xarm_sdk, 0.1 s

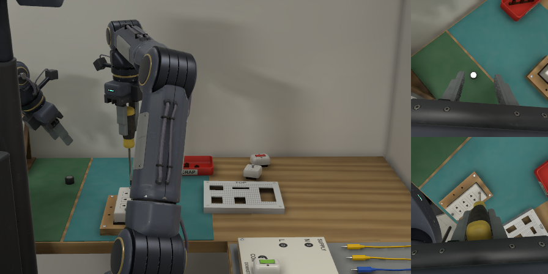R 465 24 209, 0 0 -100, 97 -24 0, 29. L 509 239 143, 49 -25 -84, -45 -89 0, 50. Base. Camera -839 -609 726, 89 30 -35, 32 -95 0
right.set_servo_cartesian([465.5, 24.1, 208.6, -179.9, 0.0, 76.2])
right.set_gripper_position(223)
left.set_servo_cartesian([509.1, 239.3, 142.7, 179.7, -33.2, -26.5])
left.set_gripper_position(388)
base.move(0.0, 0.0, 0.0)

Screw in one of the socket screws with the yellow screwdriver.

right.set_servo_cartesian([464.6, 23.9, 210.9, -179.8, 0.1, 99.7])
right.set_gripper_position(0)
left.set_servo_cartesian([508.9, 239.2, 142.9, 179.8, -33.2, -26.6])
